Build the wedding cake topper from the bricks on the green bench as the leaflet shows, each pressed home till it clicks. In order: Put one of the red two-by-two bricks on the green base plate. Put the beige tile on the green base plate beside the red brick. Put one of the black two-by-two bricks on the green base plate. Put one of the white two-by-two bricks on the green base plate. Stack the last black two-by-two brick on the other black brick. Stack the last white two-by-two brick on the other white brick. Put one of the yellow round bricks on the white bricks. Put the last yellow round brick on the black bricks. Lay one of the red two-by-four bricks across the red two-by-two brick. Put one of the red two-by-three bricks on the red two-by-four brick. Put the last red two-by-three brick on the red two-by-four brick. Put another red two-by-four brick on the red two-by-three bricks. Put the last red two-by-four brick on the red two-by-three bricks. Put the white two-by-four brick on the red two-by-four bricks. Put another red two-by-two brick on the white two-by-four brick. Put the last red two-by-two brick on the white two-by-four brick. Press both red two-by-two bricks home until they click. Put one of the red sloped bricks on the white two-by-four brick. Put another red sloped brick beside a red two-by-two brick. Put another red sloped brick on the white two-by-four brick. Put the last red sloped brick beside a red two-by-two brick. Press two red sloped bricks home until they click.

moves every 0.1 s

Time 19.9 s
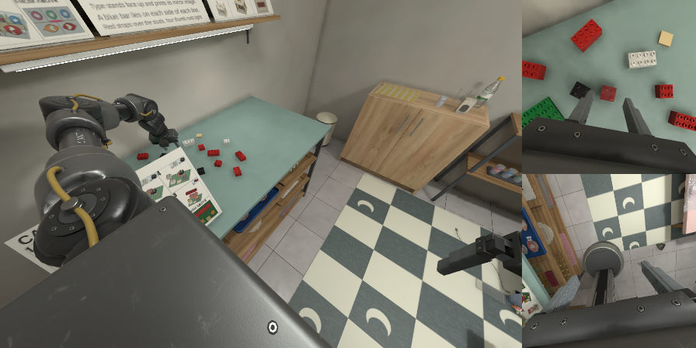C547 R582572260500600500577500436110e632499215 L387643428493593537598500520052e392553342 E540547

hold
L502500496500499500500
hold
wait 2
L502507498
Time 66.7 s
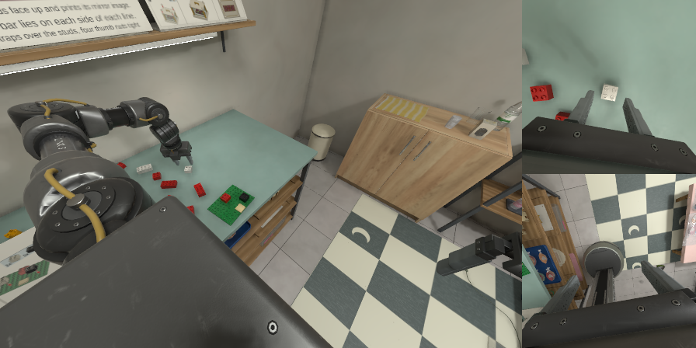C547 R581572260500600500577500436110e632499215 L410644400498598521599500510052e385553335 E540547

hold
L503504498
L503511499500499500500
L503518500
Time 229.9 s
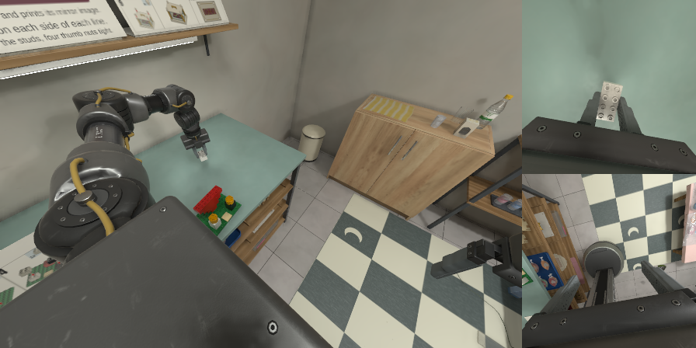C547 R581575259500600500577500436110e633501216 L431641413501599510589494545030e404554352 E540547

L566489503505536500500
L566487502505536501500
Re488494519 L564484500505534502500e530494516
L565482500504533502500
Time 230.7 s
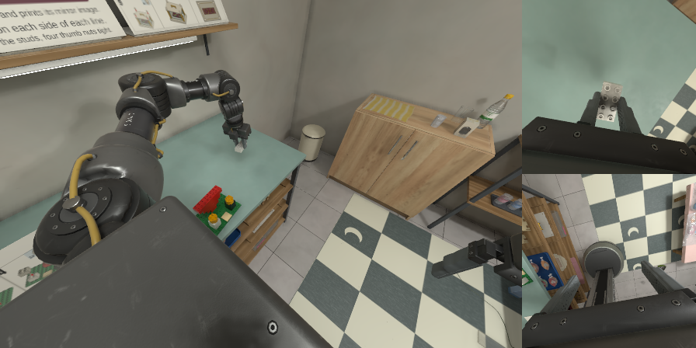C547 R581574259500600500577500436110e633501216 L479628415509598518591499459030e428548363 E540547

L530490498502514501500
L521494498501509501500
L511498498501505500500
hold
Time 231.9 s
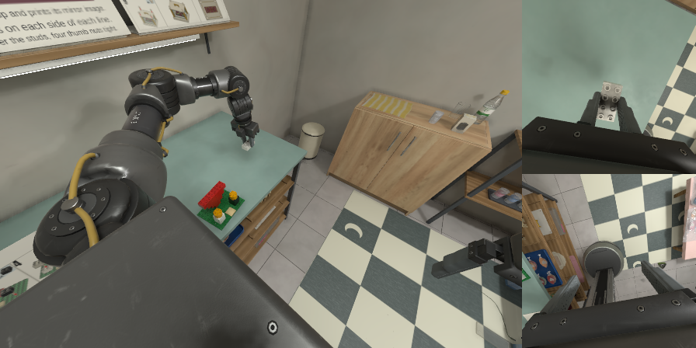C547 R581575259500600500577500436110e633501217 L486626414510598518586501449030e435546366 E540547

B445499502
B439499500
B434500498
B432500496
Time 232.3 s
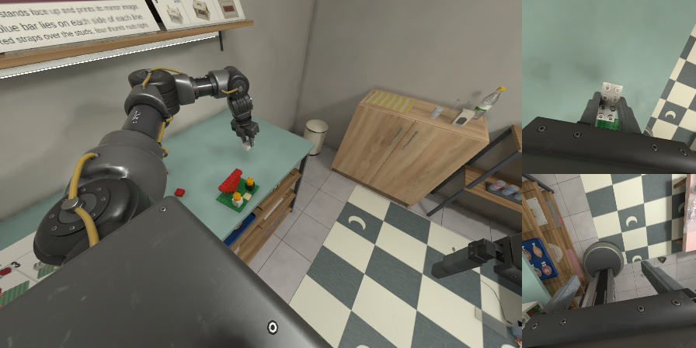C547 R581574259500600500577500436110e635501219 L486626415510598518586501449030e436546367 E540547

B431500498
B434499499
B439499497
B447500496
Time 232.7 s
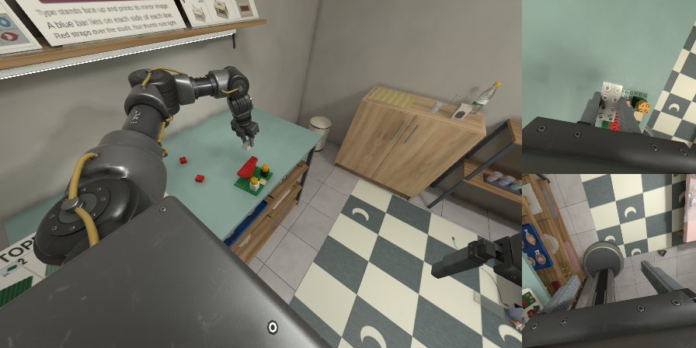C547 R581574260501600500577500436110e635501219 L486625415511598519586501449030e437546368 E540547

B456500495
B466500498
B478500499
hold
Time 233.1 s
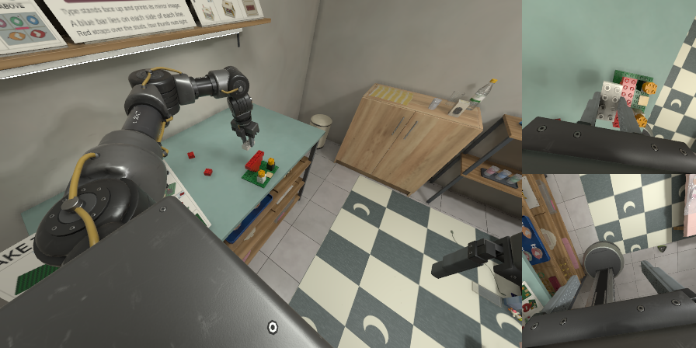C547 R581574260500600500577500436110e634501218 L486625415511598519586501449030e435546366 E540547

hold
hold
hold
hold
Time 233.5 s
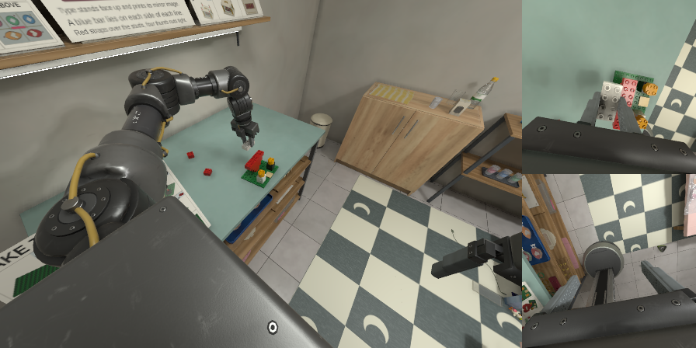C547 R581574259500600500577500436110e632501215 L486626414510598518586501449030e434546364 E540547

hold
hold
hold
hold
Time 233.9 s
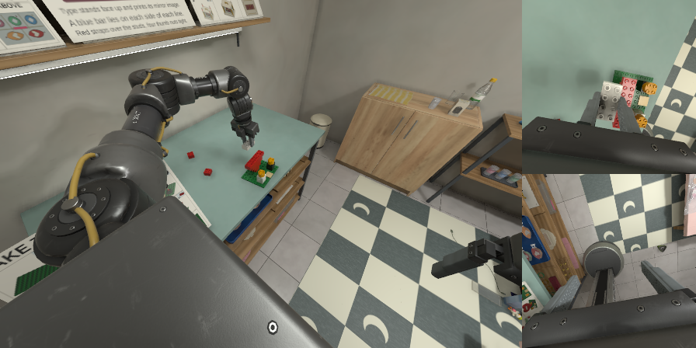C547 R581574259500600500577500436110e633501216 L486625415510598519586501449030e434546365 E540547

R501502499 L505500493
L510499484500499500500
R501501498 L517499475499498500500
L520502472499498499500e497501499
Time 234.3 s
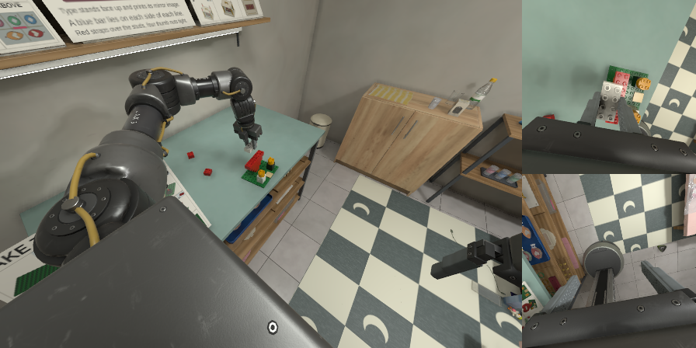C547 R581574259500600500577500436110e633501216 L490625409510598518587500450030e435546365 E540547

L517511479e500502500
L509519489499499500500e498506500
L503519497
L501515499
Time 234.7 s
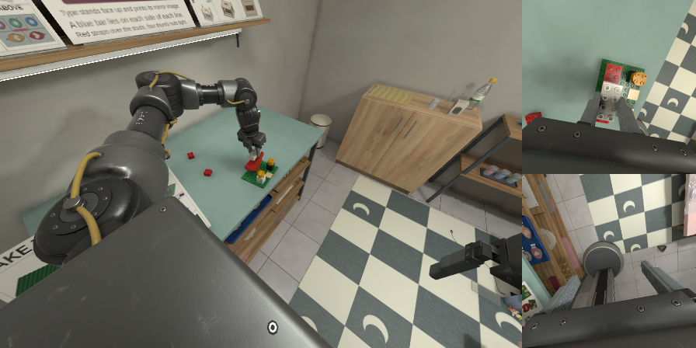C547 R581575259500600500577500436110e633501216 L493632405510598518587500451030e437548366 E540547

L501507500
hold
L501500498
hold
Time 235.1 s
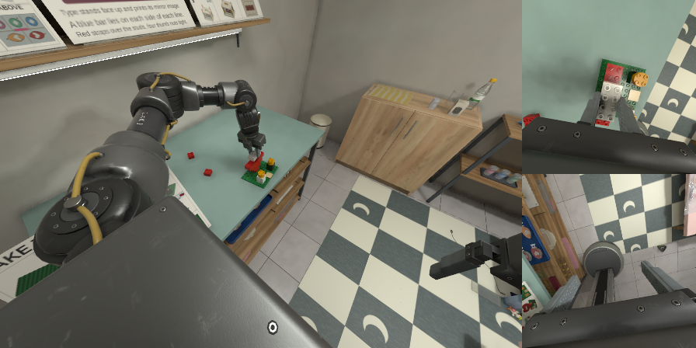C547 R581575259500600500577500436110e633501217 L493633405510598518587500451030e437549366 E540547

hold
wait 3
L501501499
hold
hold
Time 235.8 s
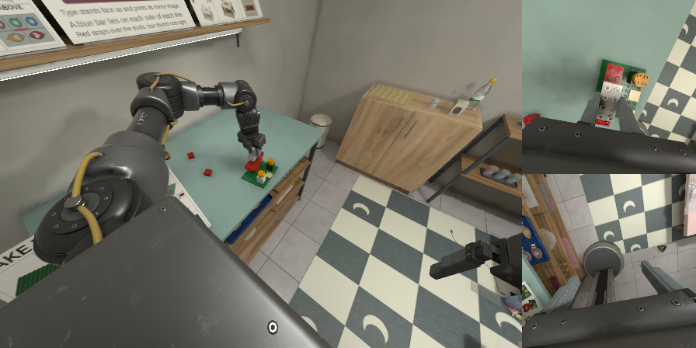C547 R581575259500600500577500436110e633501216 L493633405510598518587500451030e437549366 E540547

hold
L501500498
hold
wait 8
L502503498
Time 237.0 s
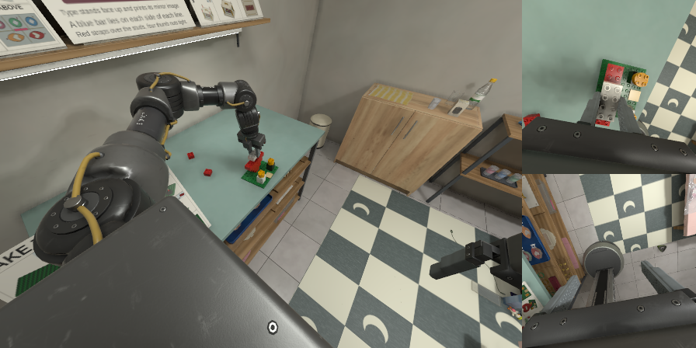C547 R581575259500600500577500436110e633501216 L493633405510598518587500451030e437549366 E540547

L502505498
L502506498
L501506499
L501505498
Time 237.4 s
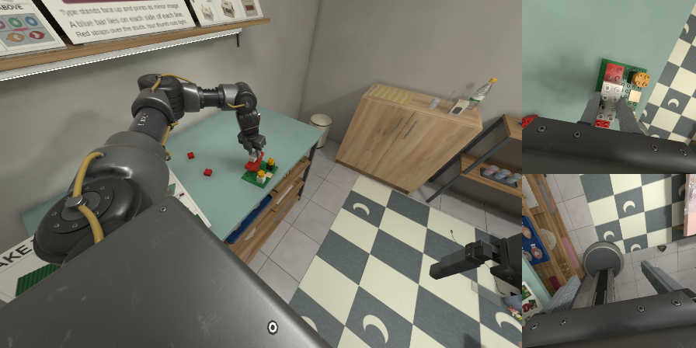C547 R581575259500600500577500436110e633501216 L493635405510598518587500451030e437550366 E540547

L501505498
L501508499
L500511499499500501500
L499515499
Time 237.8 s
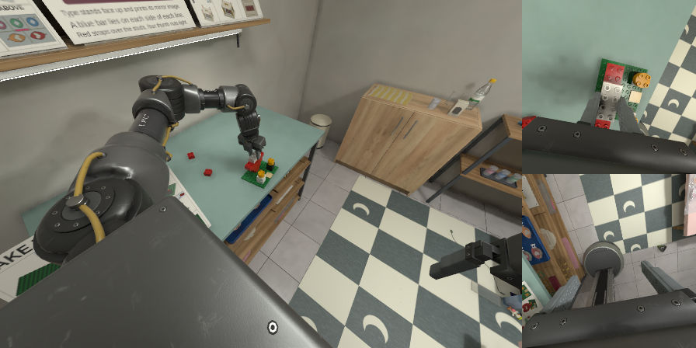C547 R581575259500600500577500436110e633502217 L494636406511598518587500451030e437550367 E540547

L498518499498500501500
hold
L498515499
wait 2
L500508499499500501500
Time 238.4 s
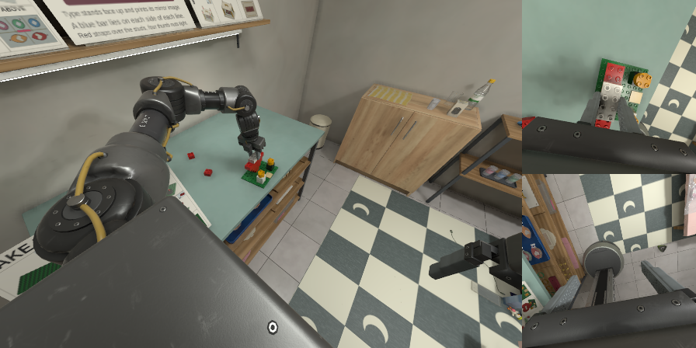C547 R581575260500600500577500436110e633502218 L493637406511598518587500451030e437551367 E540547

L501502499500500500510
L501501499
hold
hold
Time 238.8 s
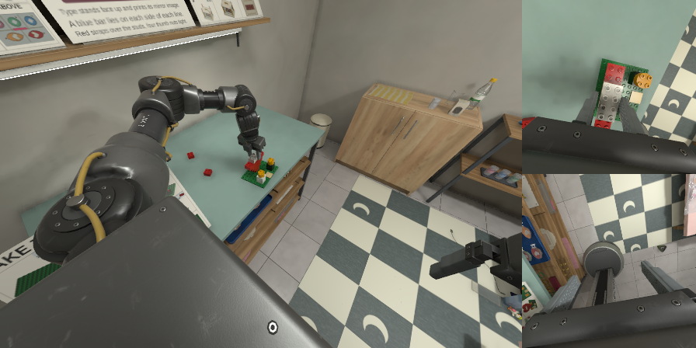C547 R581575259500600500577500436110e633501216 L493637405511598518587499451040e437551365 E540547

L502498497
L501491497
L499484497500500500512
L490477496501501499500
